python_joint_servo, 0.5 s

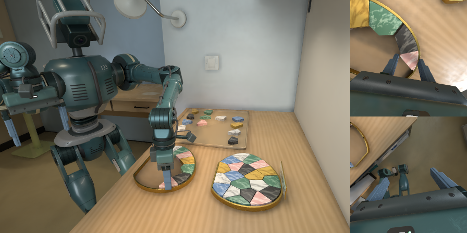R joints 114 66 -90 125 -69 102 -119, 341 -257 229, 0 0 -100, 0 -100 0, 110. L joints 89 2 -104 57 97 -77 101, 551 -3 28, 0 0 -100, 74 -68 1, 51. Torso joints 332. Base. Camera 980 -355 444, -68 64 -35, 70 71 -7
right.servo_j([1.991, 1.147, -1.573, 2.174, -1.206, 1.782, -2.075])
right.gripper.move(0.110)
left.servo_j([1.559, 0.042, -1.824, 0.995, 1.700, -1.347, 1.769])
left.gripper.move(0.051)
torso.move(0.332)
base.move(0.000, 0.000, 0.000)

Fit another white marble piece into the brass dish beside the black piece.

left.servo_j([1.581, 0.052, -1.804, 1.001, 1.717, -1.379, 1.763])
left.gripper.move(0.067)
